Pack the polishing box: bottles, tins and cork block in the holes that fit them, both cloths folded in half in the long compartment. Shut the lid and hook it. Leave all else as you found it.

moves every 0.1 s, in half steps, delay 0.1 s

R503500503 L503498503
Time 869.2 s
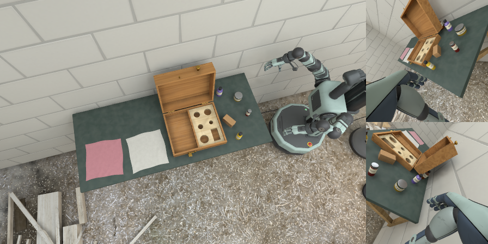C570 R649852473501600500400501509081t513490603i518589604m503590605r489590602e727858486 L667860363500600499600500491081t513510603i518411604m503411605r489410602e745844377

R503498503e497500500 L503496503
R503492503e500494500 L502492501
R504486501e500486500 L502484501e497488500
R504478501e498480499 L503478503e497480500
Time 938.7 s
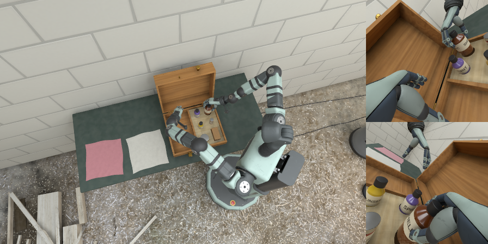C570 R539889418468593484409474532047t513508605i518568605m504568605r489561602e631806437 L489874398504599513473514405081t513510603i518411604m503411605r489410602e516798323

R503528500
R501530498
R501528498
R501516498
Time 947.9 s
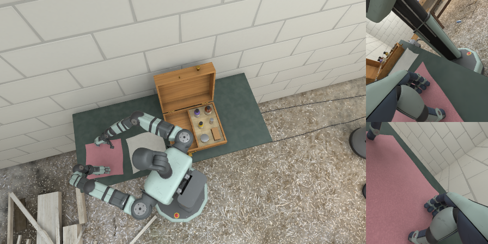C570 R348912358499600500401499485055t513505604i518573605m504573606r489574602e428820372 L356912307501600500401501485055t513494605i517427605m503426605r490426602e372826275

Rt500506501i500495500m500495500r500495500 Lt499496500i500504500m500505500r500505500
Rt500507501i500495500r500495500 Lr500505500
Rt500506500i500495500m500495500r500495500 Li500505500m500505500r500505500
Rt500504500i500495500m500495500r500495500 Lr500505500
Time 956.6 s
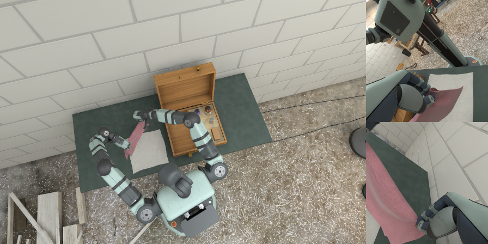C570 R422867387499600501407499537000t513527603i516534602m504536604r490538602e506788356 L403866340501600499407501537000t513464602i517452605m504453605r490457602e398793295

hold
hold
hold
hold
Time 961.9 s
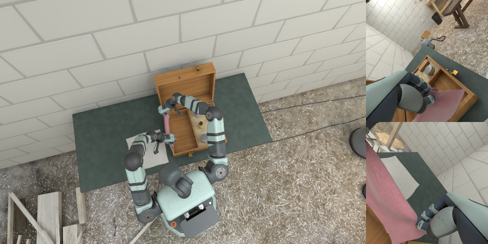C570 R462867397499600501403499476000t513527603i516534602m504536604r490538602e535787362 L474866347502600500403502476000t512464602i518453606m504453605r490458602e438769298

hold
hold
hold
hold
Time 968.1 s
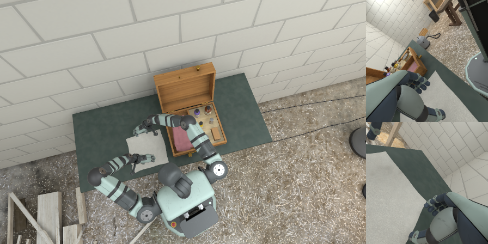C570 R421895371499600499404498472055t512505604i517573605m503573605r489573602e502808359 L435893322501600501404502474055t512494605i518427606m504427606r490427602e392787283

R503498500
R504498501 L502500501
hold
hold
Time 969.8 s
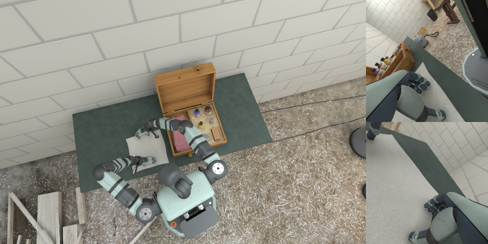C570 R421912372498600500404498473055t512505604i517573605m503573605r489573602e498823358 L435912322501600501403501474055t512496604i518428606m504428605r490427602e391802291

Rt501500500 Lm500499500
Lt500498500m499498500
R503504500 Li500499499
L498506499
R503506500t501505501i500497500m500497501r500496500 Lt500496500i500502500m500503500r500504500
Rt500507501i500496500m500495501r500495500 Lt500494500i500506500m500505500r500505500
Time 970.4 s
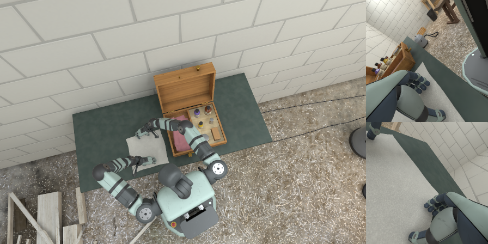C570 R421912372499600500404499473056t512505604i517573605m503573605r489573602e498823358 L435912322501600501403501475056t512495604i518427605m503427605r490427602e391802291

Rt500506500i500496500m500495500r500495500 L500504500r500505500
Rt500505500i500495500m500495500r500495500 Li500505500m500505500r500505500
R501506498i500495500m500495500r500495500 Lt500499500i500505500m500505500r500505500
Rt500505500i500495500m500495500r500495500 Li500505500m500505500r500505500
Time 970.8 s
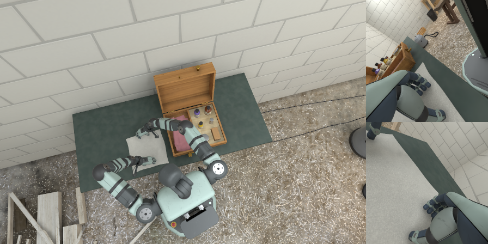C570 R421912372499600500404499473049t513506604i517567605m503568605r489567602e498823358 L435912322501600501403501475052t513495604i518433605m503429605r490433602e391802291

Ri500495500m500495500r500495500 Li500505500m500505500r500505500
Ri500495500m500494500r500495500 Li500505500m500505500r500505500
Rt500506500i500494500m500494500r500495500 Lm500505500r500505500
Rt500501500i500494500m500494500r500495500 Li500505500m500505500r500505500
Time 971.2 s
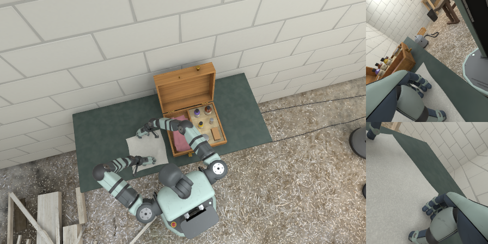C570 R421912372499600500404499473044t513506604i517561605m503564606r489560602e498823358 L435912323502600501403502475050t513497604i518437605m503432605r490440602e391802291

Ri500494500m500498499r500495500 Li500505500m500505500r500505500
Ri500494500m500499499r500495500 Li500505500m500505500r500505500
Ri500494500r500495500 Li500506500m500506500r500505500
Ri500493500r500495500 Li500502500m500506500r500505500
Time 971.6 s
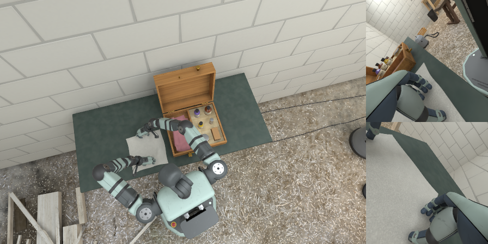C570 R421912372498600500404498473041t513505604i517555606m503562605r489554602e498823358 L435912323502600501403502475046t513496604i518438606m503436606r490446602e391802291

Ri500492499r500495500 Lm500506499r500505500
Rt500508500i500494498m500498500r500499500 Lm500506499r500505500
Rt501516499i500490496m500495499 Lm500505500r500505500
Rt501523497i499487495m500493499r500499500 Lm500504500r500505500
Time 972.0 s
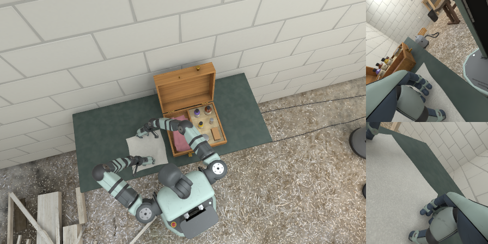C570 R420912372498600500404498473036t513507604i518550606m503561605r489550602e498823358 L435912323502600501403502474042t513495604i518438606m503444605r490452602e391802291

Rt501523496i499490496m500493498r500498500 Lm500504500r500505500
Rt501522496i500493498m500494499r500497500 Lm500505500r500505500
Rt500496501i501506504m500500501r500497500 Lm500505500r500505500
Ri501505504m500499502r500495500 Lm500505500r500505500
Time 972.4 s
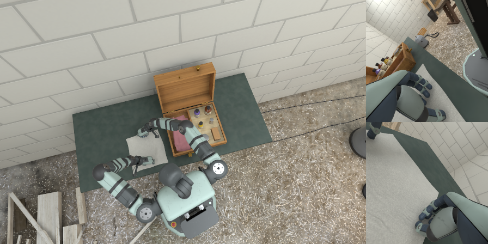C570 R421913373499600500404499473006t513526602i517538601m503552603r489548602e498823358 L435912323502600501403502475039t513496604i518439606m503449605r489458602e391802291

Ri500502503m500498502r500495500 Lm500505500
Ri500498501m500496501r500494500 Lm500505500
Ri500497499m500495500r500494500 Lm500505500
R503500500m500495500 L503500500500500500500m500505500
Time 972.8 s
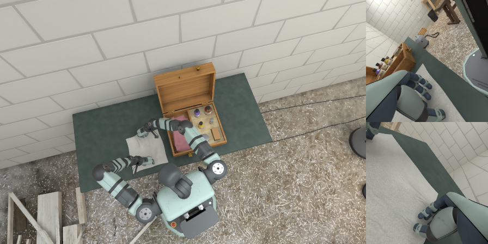C570 R420912372498600500404498473014t513519604i517541605m503551606r489541603e498823358 L435912323502600501403502474036t513495604i518438606m503455605r489462602e390802291

Rm500494500 Lt500495500m500502499r500498500
Rt500510499i500499500m500498499 L500500500t500489500i500505499m500502499r500492500
Rt501519496i500496498m500496497 Lt500489500
Rt502525494i499492496m501494497 Li500505499m500501500r500496500
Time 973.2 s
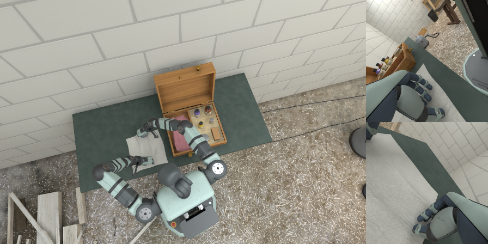C570 R420912372498600500404498473009t513520604i517535603m503547605r489538602e498823358 L435911323502600501403502474029t513491604i518441605m503457605r489458602e390802291

Lt500487499i499506499m500503499
Rt502515495m500496499 Lt501480497i499509498m501506498r500502500
Rt501497502i500502501m499504502 L504500498t501477495i499511497m501507497r500503500
Rt501500502m500501503 Lt501482495i500509497m500507498r500504500
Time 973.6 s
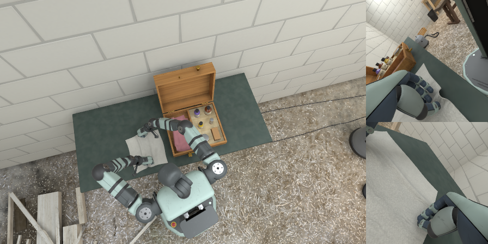C570 R420913372499600499404499473000t511531603i517536603m504541603r489538602e498823358 L435912323502600501403502474007t513476603i517450604m504462604r489456602e391802291

Rt501503502m500499502 Lt501488497i500507499r500504500
Rt501505500m500496500 Lt501491497r500504500
Rt501507500m500495500 Lt501490497i500505499
R506504499t501508500 L501502498499500502500t501489496i500506498
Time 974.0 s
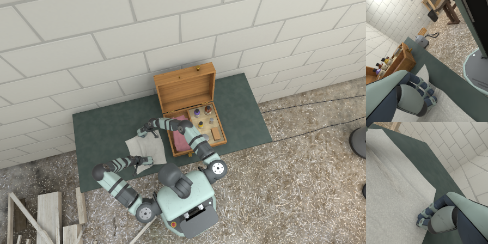C570 R420912372499600500404498473000t512531605i518539604m503541605r489538602e498823358 L435912323502600501403502475000t514469602i517456603m503463604r489461603e391802291

R507508498t501508499 L500506497i500506498
R507510498t501510498m500498499 L500506497499500502500t501489496i500507498
Rt502516495i499492497m500496498 L500504497
Rt503522492i498488495m501494497 Lt501488496
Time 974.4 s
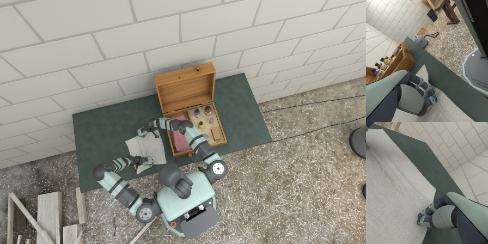C570 R421912372498600500404498473000t512534606i518541605m503539606r489538602e498823358 L435912322501600501403501475000t514469602i518457604m503463604r489462602e391802291

Rt503525489i498486493m501493496
Ri497488494
Rt503522491m500496497 Lt500489496
R499498494t503519492i497489495 L500494500t500491497i499506498
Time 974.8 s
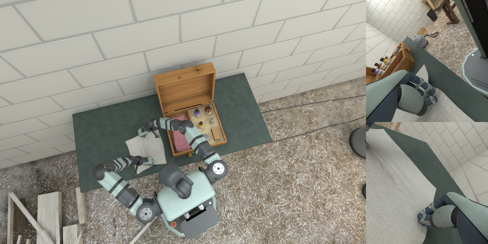C570 R422912373499600500404499473000t512537605i519540605m504536605r489538602e499823358 L435912322501600500403501475000t514469602i518457604m503463604r489462602e391802291

R499484492t502518493i497490495m500497498 L499482502t500492497i499505498m501503498
R499466494t502515494i497491496 L500464503t500493498m501503499
R504450495t502514495 L503450500t500494498i499504498
R507444495t502513495i497494497 L505448497
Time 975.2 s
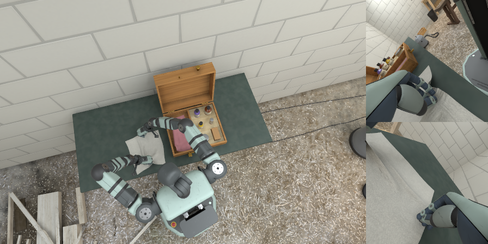C570 R421908372499600500404499473000t511540604i519538604m502537605r489538602e499820359 L434907323501600500403501474000t514469603i518457604m503463605r489462602e391799290

R505448497m501497499 L505452497t500495498
R503468500t502497500i500503501m501504500r500504500 L501468498i499504499
R500488500m501504500 L500486500t500495499
Li500503499
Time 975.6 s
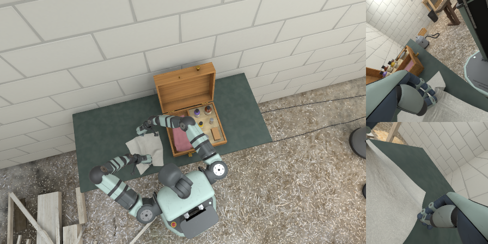C570 R422900372499600500404499473000t511540604i519540605m503540605r489540602e501812359 L435899323501600500403501475000t514469603i517457604m503464605r489462602e392791286

Rt501498500 Lm501502499
Rt501499500 Li500504498
Rt500499500
R504498498t500499500i501500500m499501501 Lm500503498
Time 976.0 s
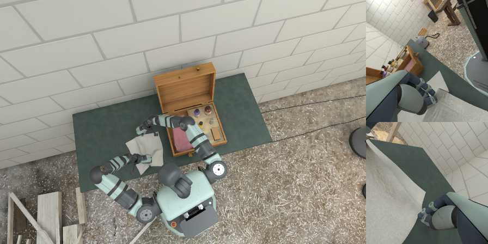C570 R421900372499600499404499473000t511540603i518541605m503541605r489542602e501812359 L435899323501600500403501475000t514469603i518457604m504463605r489462602e392791286

Rt500499499
hold
hold
Rt499499500
Rt499495501i501504502m499504502r500504500
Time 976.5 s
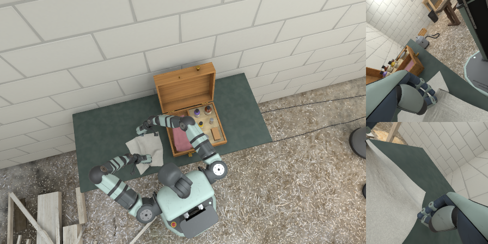C570 R421900372499600499404499473000t511540602i519540605m502541605r489542602e501812359 L435899323501600500403501475000t514469603i518457604m503463605r489462602e392791286

Rt499481502i502516503m498516503r499513501
Rt499470502i502530503m499530503r499527501
Rt500469501i501530501m500527500r500522500
Ri499520498m501516498r501513499
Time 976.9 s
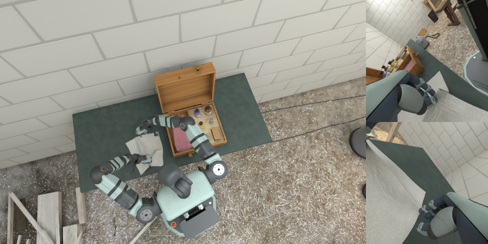C570 R421900372499600499404499473030t510518604i521559609m501562608r488561604e501812359 L435899323501600500403501475000t514469603i518457604m503463605r489462602e392791286

Rt501490499i498507498m502508498r501509499
Rt501497500i498505498m501503499
Rt501500500i499503498
R499508494i499502499 L503510500
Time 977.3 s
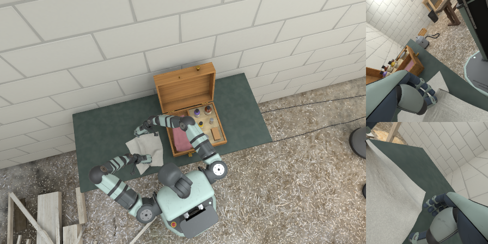C570 R421900372499600499404499473057t511504604i519573607m502574606r489573603e501812359 L435899323501600500403501475000t514469603i518457604m503463605r489462602e392791286

R495522491m501500499 L503528500
R492534488t501501500i499499499 L501540498
R492536488 L501544498
R492536488 L501538498
